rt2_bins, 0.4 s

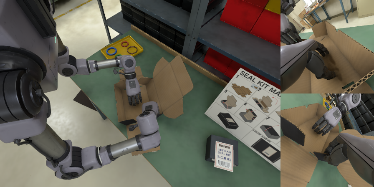R 368 -133 76, 24 -2 -97, 11 99 1, 0, tips 13 39 123, 21 50 124, 5 52 125, -11 53 122, -28 49 110. L 300 36 17, 0 0 -100, 12 99 0, 66, tips 15 -7 124, 24 -88 125, 5 -88 125, -14 -88 122, -36 -87 110. Base. Camera 275 -452 841, 8 52 -85, 96 -26 -6

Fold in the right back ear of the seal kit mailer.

0 107 129 115 121 83 131 255 128 128 128 128 128 128 128 128 128 128 129 128 128 128 128 128 128 128 128 128 128 126 128 135 128 129 124 128 128 126 128 128 128 128 128 128 128 128 128 128
